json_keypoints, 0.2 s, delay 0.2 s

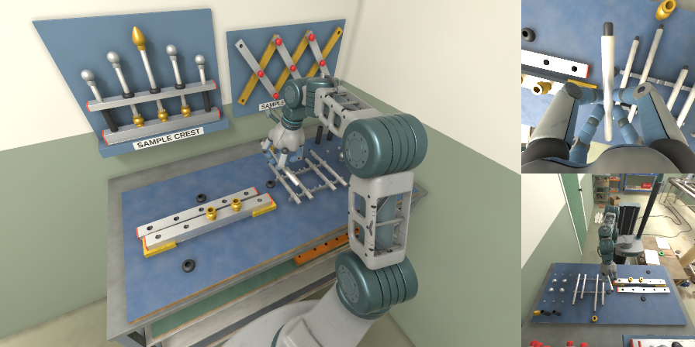R 543 -186 173, 17 9 -98, -50 -85 -16, 21, tips 0 -19 156, 20 0 156, 0 21 156, -19 0 157. Base. Head -25 43. Camera 16 128 685, 66 -31 -68, -42 -91 0
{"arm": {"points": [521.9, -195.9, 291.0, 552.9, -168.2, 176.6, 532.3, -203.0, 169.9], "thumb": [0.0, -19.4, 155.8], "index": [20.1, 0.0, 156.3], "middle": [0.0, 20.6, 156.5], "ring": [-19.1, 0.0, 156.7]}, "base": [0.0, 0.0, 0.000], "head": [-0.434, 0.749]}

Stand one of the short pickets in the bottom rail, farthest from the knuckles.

{"arm": {"points": [495.5, -123.7, 310.4, 540.6, -82.4, 206.2, 533.4, -105.9, 197.1], "thumb": [0.0, 1.1, 144.1], "index": [-12.5, 0.0, 134.3], "middle": [0.0, -13.2, 134.3], "ring": [13.6, 0.0, 134.6]}, "base": [0.2, 0.0, 0.000]}
